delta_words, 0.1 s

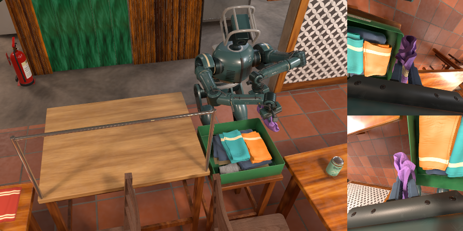R 579 1298 1331, 29 93 23, -89 35 -28, 12. L 548 1298 1454, 33 94 -5, 91 -31 28, 14. Base. Camera 2242, 1 69 72, 100 -1 0

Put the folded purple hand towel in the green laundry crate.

R left 4 down 17 near 34 cw 2 close 6 L down 17 near 32 tipnear 2 cw 2 tipleft 1 close 6 B500500500
